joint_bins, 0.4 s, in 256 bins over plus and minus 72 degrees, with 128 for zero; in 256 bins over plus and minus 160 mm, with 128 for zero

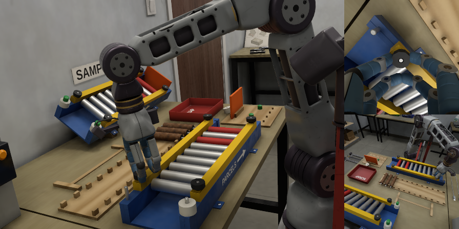R joints -44 8 98 -1 79 85, 618 312 86, -6 -7 -100, 76 -64 0, 21, tips 17 -19 146, 18 18 145, -18 5 141, -18 -5 141. Torso joints 59. Camera 205 887 434, 48 -83 -30, -88 -47 -10

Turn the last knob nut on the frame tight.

129 128 128 133 127 182 13 128 128 128 127 128 129 128 128 128 128 128 128 128
